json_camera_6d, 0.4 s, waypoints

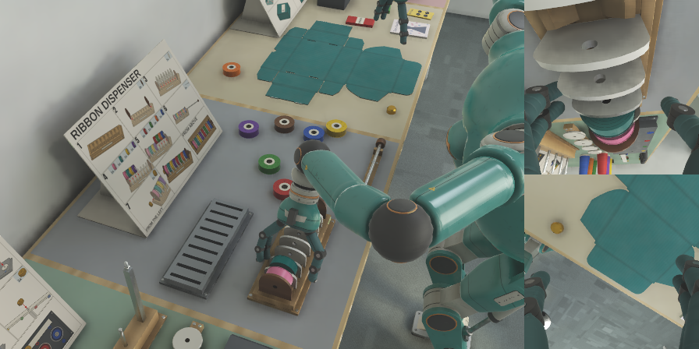R 372 -426 1572, 1 73 68, -29 -65 70, 126, tips 0 -75 146, 12 74 147, -12 74 147. L 52 187 1136, -20 94 28, 85 31 -42, 100, tips 0 61 144, 12 -54 146, -12 -58 146. Base. Camera 1750, -1 -73 -68
{"right": {"position": [0.372, -0.426, 1.572], "rotation": [-0.957, 0.204, -0.208, -0.292, -0.649, 0.703], "gripper": 0.126, "thumb": [0.000, -0.075, 0.146], "index": [0.012, 0.074, 0.147], "middle": [-0.012, 0.074, 0.147]}, "left": {"position": [0.052, 0.187, 1.136], "rotation": [0.486, -0.154, 0.860, 0.850, 0.313, -0.424], "gripper": 0.100, "thumb": [0.000, 0.061, 0.144], "index": [0.012, -0.054, 0.146], "middle": [-0.012, -0.058, 0.146]}, "base": [0.000, 0.000, 0.000]}

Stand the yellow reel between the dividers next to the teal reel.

{"right": {"position": [0.372, -0.426, 1.572], "rotation": [-0.957, 0.204, -0.208, -0.291, -0.649, 0.703], "gripper": 0.126, "thumb": [0.000, -0.075, 0.146], "index": [0.012, 0.074, 0.147], "middle": [-0.012, 0.074, 0.147]}, "left": {"position": [0.052, 0.187, 1.136], "rotation": [0.486, -0.154, 0.860, 0.850, 0.313, -0.424], "gripper": 0.088, "thumb": [0.000, 0.053, 0.145], "index": [0.012, -0.055, 0.147], "middle": [-0.012, -0.052, 0.147]}, "base": [0.000, 0.000, 0.000]}
